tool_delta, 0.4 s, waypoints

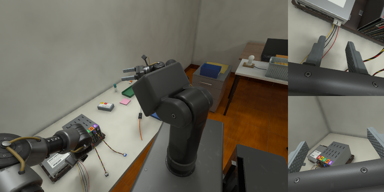R -142 385 759, -100 7 -6, -6 7 100, 110. L -396 669 411, -48 82 31, 46 -6 89, 39. Base. Camera 813, -4 59 81, 100 6 0

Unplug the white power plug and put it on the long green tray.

R500500500500500500500 L522501549495497520500
